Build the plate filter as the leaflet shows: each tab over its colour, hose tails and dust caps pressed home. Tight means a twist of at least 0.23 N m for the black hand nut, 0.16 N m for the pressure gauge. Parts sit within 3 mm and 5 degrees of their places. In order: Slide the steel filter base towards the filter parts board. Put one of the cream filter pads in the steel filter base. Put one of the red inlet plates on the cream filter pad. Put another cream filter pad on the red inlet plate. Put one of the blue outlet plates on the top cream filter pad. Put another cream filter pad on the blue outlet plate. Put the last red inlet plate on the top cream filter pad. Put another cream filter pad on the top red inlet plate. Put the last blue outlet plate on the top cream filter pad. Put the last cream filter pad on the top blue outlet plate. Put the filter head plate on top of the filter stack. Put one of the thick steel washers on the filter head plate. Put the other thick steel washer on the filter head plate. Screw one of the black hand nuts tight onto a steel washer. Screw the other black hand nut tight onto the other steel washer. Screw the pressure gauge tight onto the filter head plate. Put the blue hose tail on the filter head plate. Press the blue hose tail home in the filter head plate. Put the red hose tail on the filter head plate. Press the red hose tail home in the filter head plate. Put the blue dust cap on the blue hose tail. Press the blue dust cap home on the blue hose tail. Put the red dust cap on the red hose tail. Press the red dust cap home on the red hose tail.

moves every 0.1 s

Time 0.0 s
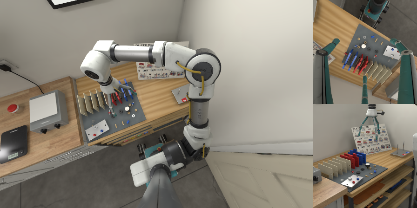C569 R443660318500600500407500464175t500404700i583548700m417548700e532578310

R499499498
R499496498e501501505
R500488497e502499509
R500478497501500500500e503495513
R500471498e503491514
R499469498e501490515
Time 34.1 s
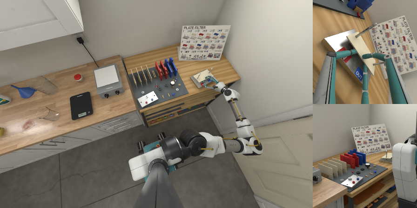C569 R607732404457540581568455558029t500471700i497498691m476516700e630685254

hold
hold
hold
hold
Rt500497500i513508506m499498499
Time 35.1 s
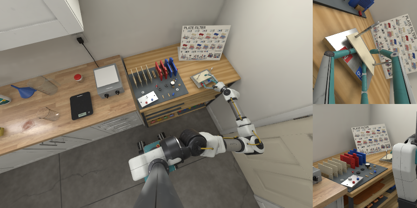C569 R607733404457542580567455559046t500466700i521512699m474513698e631683255

Rt500502500i493496498
hold
Rt500501500
Ri499499500
hold
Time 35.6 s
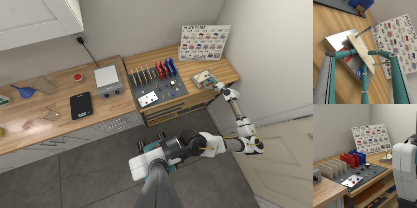C569 R607733404457542580567455559039t500468700i514508697m475514699e631683255

Ri499500500
hold
hold
R501498494
R504497489
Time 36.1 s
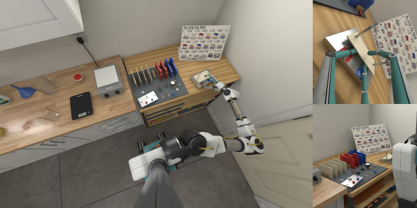C569 R607733404457542580567455559038t500468700i514508697m475514699e631683255

R509496480
R513494472500500499500e494512476
R513484469499498494500
R509471471497495488500
R499452480495491479500t500501500i501500501
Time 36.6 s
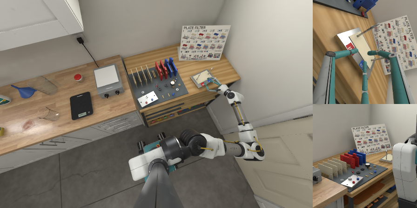C569 R612730395458544579564453560038t500468700i514508697m475514699e630683246

R488438490493487471500t500502500i501500502e512455508
R473433501492483466500i501500502e512455526
R459438510491480465500e511458542
R445449518491478466500e508464559
R434461524491477468500t500501499e504468572
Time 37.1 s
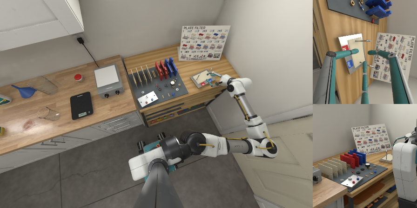C569 R603709394466568565526440576038t500470700i515509699m475514699e634667255

R425469528491476470500e497472584
R419475530491475472500e490474592
R417479531491475474500
R415483531490475476500
R415486532489475478500
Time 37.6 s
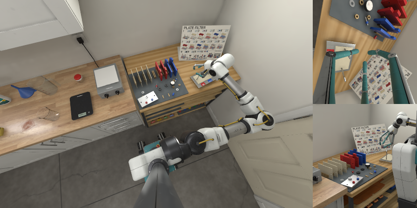C569 R574701404477586546478450583037t500471699i515509699m475514699e630656289

R414490531487476480500
R414494531486478481500
R413496531485479483500
R413500531484480484500
R414502531484481485500
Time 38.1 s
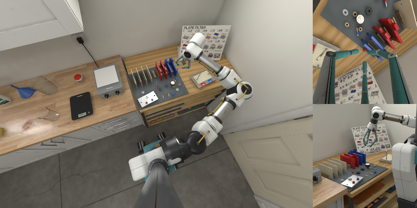C569 R542700415489597522443475579037t500471699i515509699m475514699e606647327

R416507530484482487500e399480568
R422511527485483489500e396484557
R437512521488486492500e412489540
R454511515492489494500
R474507508
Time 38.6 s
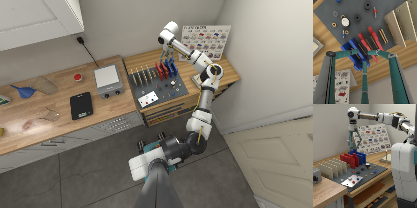C569 R517704423501600501425499567037t500471699i515509699m475514699e571641348

hold
hold
hold
R499499498
hold
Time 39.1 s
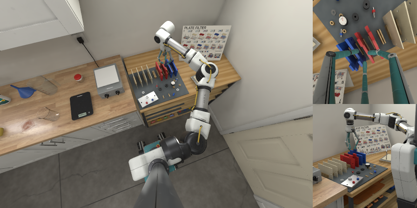C569 R514705425502600500424501565037t500471699i515509699m475514699e566641349

hold
hold
R499507499
R499516499
R499530498500499500500
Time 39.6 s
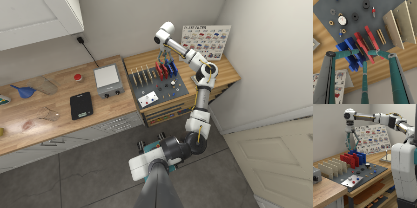C569 R513707425502600500424501565037t500471699i515509699m475514699e566642349

R499539498
R499541498
R498536498
R497524497
R496513497
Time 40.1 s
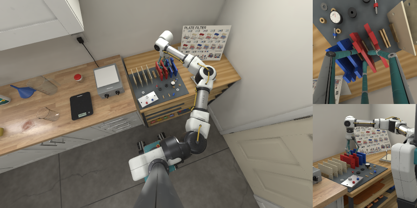C569 R513721424502600500423501564037t500471699i515509699m475514699e567649349

R497505497
hold
hold
hold
Ri488493498
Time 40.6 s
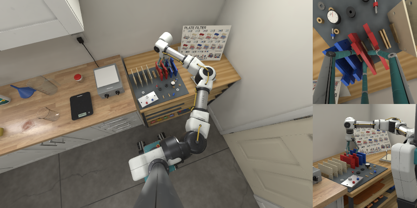C569 R512723424502600500423501564037t500471699i515508699m475514699e567650350

Ri477487490
Ri478487490
Ri478487488
Rt500502501i478488488m503502500
Rt500504501m504504500
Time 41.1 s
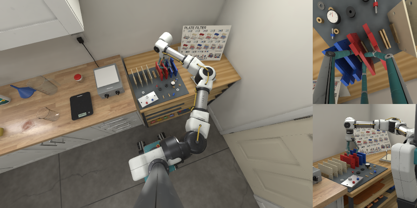C569 R512723424502600500423501564030t500469699i504501696m473513699e567650349

Rt500506500m506505500
Rt500507499m508506500
Rt500508498m509506500
hold
hold
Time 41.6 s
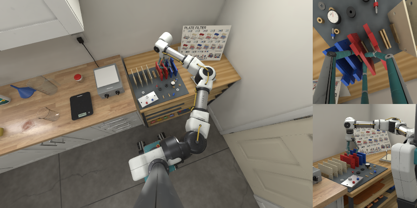C569 R512723424502600500423501564029t500471700i504503696m474515700e567650350

R499493498
R499486498e499493499
R499469498502500501500e504487497
R500453497504500502500e509481495
R501435497507500504500e516476492
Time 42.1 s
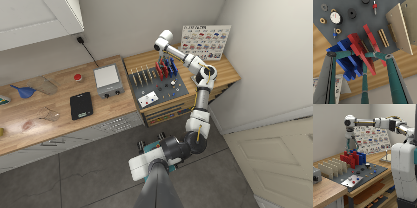C569 R512716424501600502423500564029t500472700i504503696m474515701e568647349

R502425495510501506500e523475490
R509425491512504507500t500498500m502499498e534478484
R518433485513507508500t500497500m504498497e545483478
R535450476513513509500m507499496
R549465468512518511500t500501499m513504496
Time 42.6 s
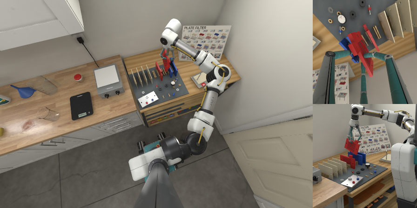C569 R517690422493598518428483567030t500468700i501500694m470510699e583638342

R561479460512523514500t500504499m516509497
R569488455511526516500t500508498m519511498
R573493452510527517500
R574496452509527518500
R574498453509527520500
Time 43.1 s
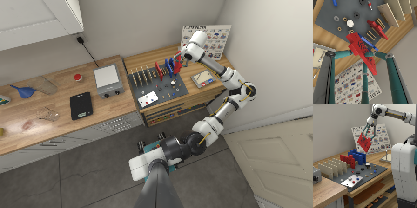C569 R541685407482591537459459582029t500470699i505502696m476515699e614646317

R574500456510526521500
R575504462511524523500
R576509470513522525500
R577516481515520527500
R577523489518518529500
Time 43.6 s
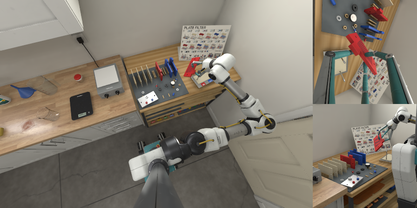C569 R569687396471577557502441580029t500470699i505502696m477515699e633658278

R577528498520516531500
R575533504522515533500e496550424
R570535507522514535500e490558443
R562537508521513537500e484570463
R550537507518511538500e477578479
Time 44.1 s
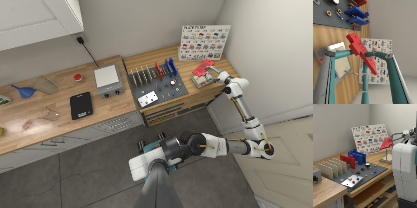C569 R596697400457542580545433559029t500470699i505502696m477516699e632675249

R539534506516509538500e470585492
R525527504513506532500e469578502
R514519503510503524500
R505510502506501514500
hold
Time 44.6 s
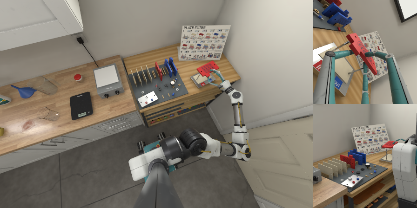C569 R607706402454509588574448544029t500470699i505502696m477516699e622701247

hold
hold
hold
hold
hold
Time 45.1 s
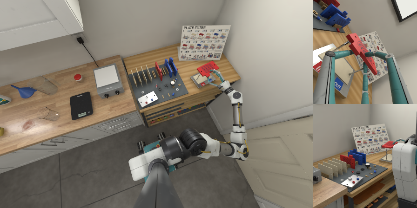C569 R608706402454508588575450543029t500470699i505502696m477516699e622702247

hold
hold
R500502499500500502500
R501506499500499504500
R501511499501499505500
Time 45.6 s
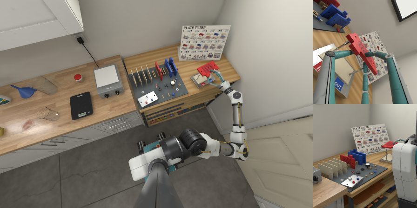C569 R608707402454507588575451544029t500470699i505502696m477516699e621703248

R501514500501499505500
R500515500
R500513500500499502500
R499510499
R499506499
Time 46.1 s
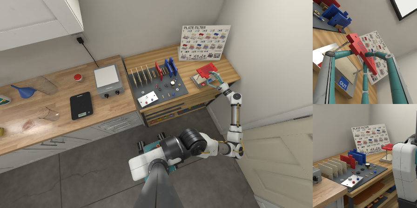C569 R608712403452505588577454544029t500470699i505502696m477516699e618708249

hold
hold
hold
R499504498
R499510498499500499500
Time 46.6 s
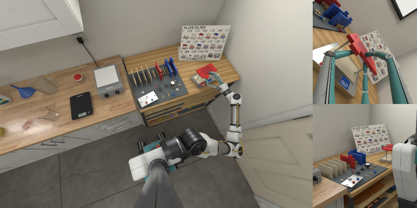C569 R608714403452505588577454545029t500470699i505502696m477516699e618709250

R499523499497500499500
R499533499496500498500
R499539499494500497500
R499538499493500496500
R499529499493500496500
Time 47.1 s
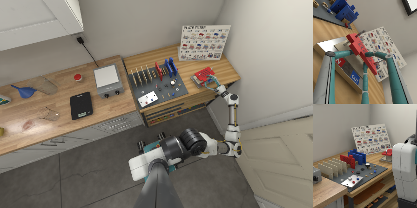C569 R608727403452511587576455547029t500470699i505502696m477516699e617710250

R499519499495500497500
R499510499497500498500
hold
hold
hold
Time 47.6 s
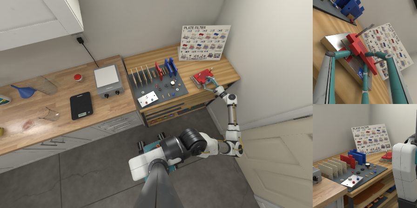C569 R608732403453516587574455549029t500470699i505502696m477516699e618708251

Rt500501501i506504499m500499500
Ri511507499m500499500
Rt500502502i510506497
Ri511506499
Rt500502500i503501501m499499500
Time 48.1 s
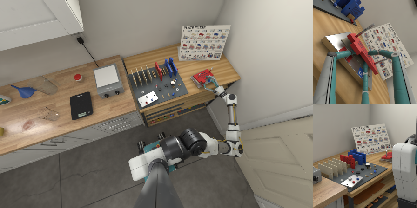C569 R608733403453517586574455549038t500471701i517510694m477516699e618708251

Rt500501498i498499502
Rt500500497m498499500
hold
hold
hold
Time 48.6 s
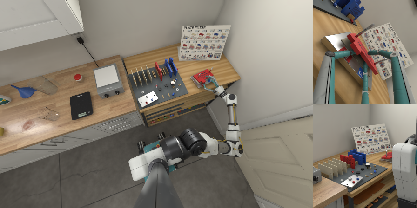C569 R608732403453517587574455549037t500471698i515509696m477516699e619708251

R501498495
R504498490
R509497481
R512494474499500499500t500500502i499499501m500501500
R512485470498499494500t500500503
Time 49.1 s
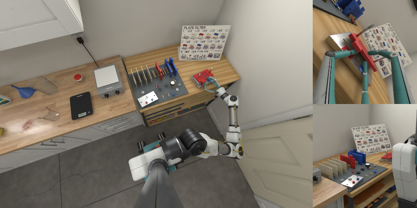C569 R610732399453517587574455549037t500471699i515508696m476515699e618708247

R508479474498499491500t500500503m501501500
R504481483498499492500t500502502
Rt500505499
Rt500506496m500499500
Rt500501497i501501501m499499500
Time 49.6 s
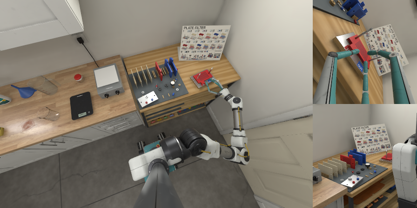C569 R613728393454523586570450551035t500473701i514508696m477516699e621702241

R499499499t500498499i501501502m498498501
R499498499
R497492498499499497500i500500502
R496484497498499492500
R492470495496497484500
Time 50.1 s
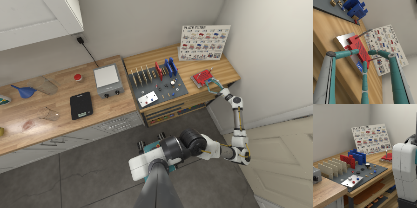C569 R612726392454524585568449552037t500472699i515509699m475514700e622700241

R488459492494495478500
R478449492492492471500e526432502
R465446494491489467500e523432509
R449450498491486466500e520437519
R437458500491485467500e516447529
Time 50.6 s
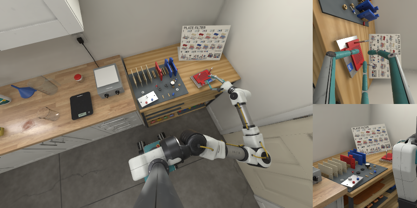C569 R604711389458549577540434564037t500472699i515509700m475514700e631676241

R427468501492484469500e512459541
R420475502492483470500e509469552
R417479503492482472500e506474563
R415482503492482473500e502477574
R416484505491481475500
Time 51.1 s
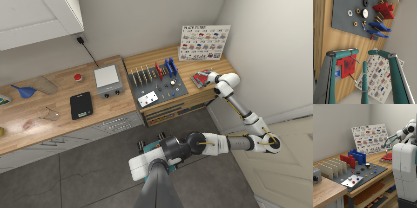C569 R576702389467572561497435576037t500472699i515509700m475514700e635662261

R416485507491481477500
R416487510490482479500
R416490514489483481500
R416493518488484482500
R416496521488485484500
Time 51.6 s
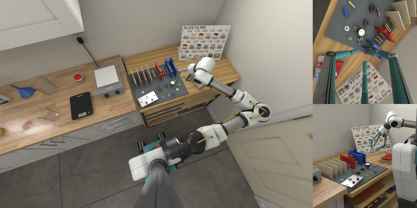C569 R548699392476586545465449579037t500472699i515509700m475514700e626653299

R417497523487486485500e435479596
R417499524487487486500e427478588
R417499526487487487500e418478580
R417500527487487488500e411478572
R417501527487487489500
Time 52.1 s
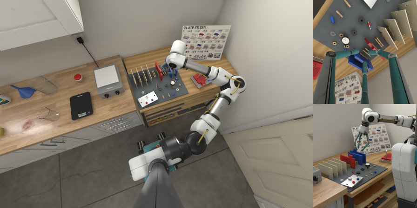C569 R514700401489597523440475576037t500472699i515509700m475514700e597645334

R418503526487487489500
R421506525487487490500
R424511524488488491500
R437512520490490493500
R452512514493492496500
